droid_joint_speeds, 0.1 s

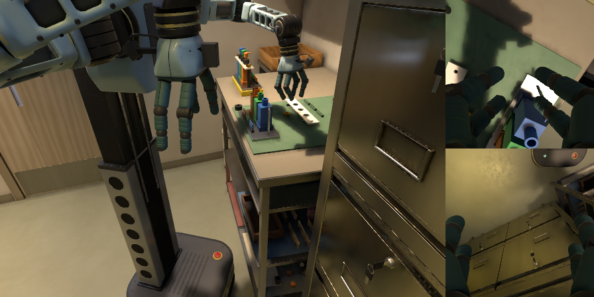R joints 97 94 -74 136 -73 106 134, 303 -329 1209, 0 0 -100, 0 100 0, 112, tips 19 -66 131, 19 66 131, -19 66 131, -19 -66 131. L joints 77 71 -87 121 -101 74 -77, 429 246 1048, 14 -11 -98, -61 -79 1, 31, tips 19 23 130, 19 -24 131, -19 -24 131, -19 24 130. Torso joints 840. Base. Camera 477 -694 1402, -27 81 -52, 96 28 -6

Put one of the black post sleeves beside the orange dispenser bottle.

[0.01, 0.01, 0.00, 0.01, 0.01, 0.00, 0.00, 0.00, 0.000, 0.000, 0.000, 0.000, 0.000, 0.000, 0.000, 0.000, 0.000, 0.000, 0.000, 0.000, -0.03, -0.64, 0.05, -1.11, -0.08, 0.12, 0.66, 0.81, 0.000, -0.056, -0.011, 0.000, 0.090, -0.022, 0.000, 0.090, -0.022, 0.000, -0.080, -0.021, 0.000, 0.000, 0.000, 0.00]
